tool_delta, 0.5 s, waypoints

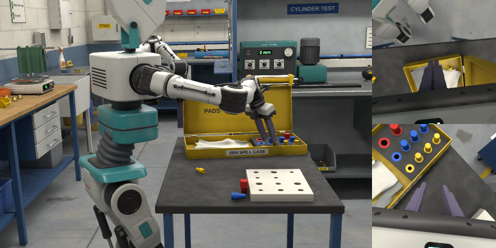R 330 477 1793, 34 90 26, 60 0 -80, 42. L -37 451 1966, 0 100 0, 1 0 100, 3. Base. Camera 576, -1 22 98, 100 3 0

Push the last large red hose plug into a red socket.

R348599431494499511500 L500500500500500500504 B500500500
